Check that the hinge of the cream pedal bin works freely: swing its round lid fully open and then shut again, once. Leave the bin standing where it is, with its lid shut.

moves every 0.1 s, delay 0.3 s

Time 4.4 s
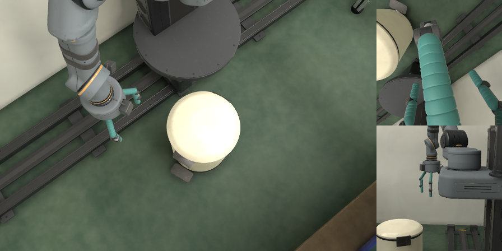C577 R446730308500600500420500440128e456601329

hold
B500498501
B500492503
B500483506
B500475510
B500467513
B499460516
B498452519
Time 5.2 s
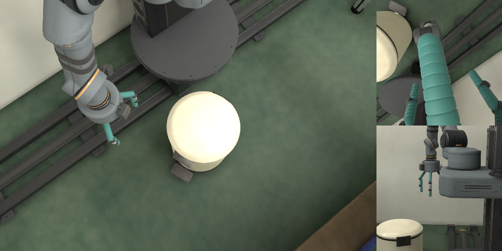C577 R443730303500600500421500438128e453601325

B498446522
B497441523
B496437525
B494434526
B492432527
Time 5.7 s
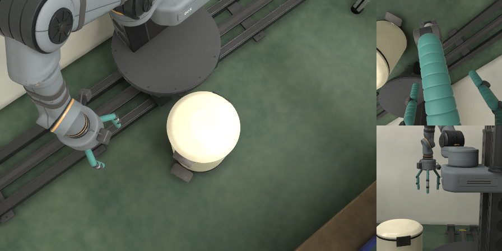C577 R430730284500600500426500433128e438601306

B491430528
B490429528
B488430528
B487433527
B486436526
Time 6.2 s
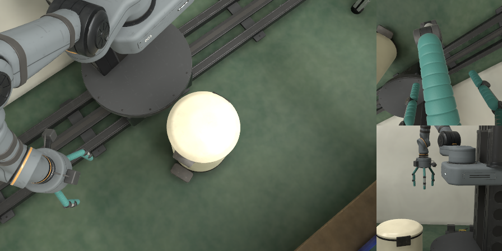C577 R412730258500600500433500425128e418601281

B485438525
B486443523
B486449521
B486455519
B488462516
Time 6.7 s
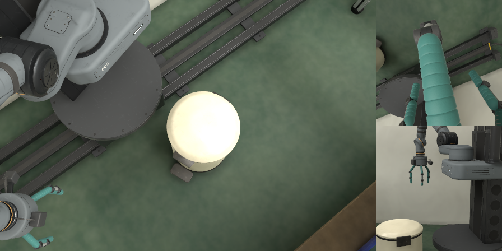C577 R395730235500600500441500419128e399601258

B490469514
B492476511
B495484507
B497492503
hold
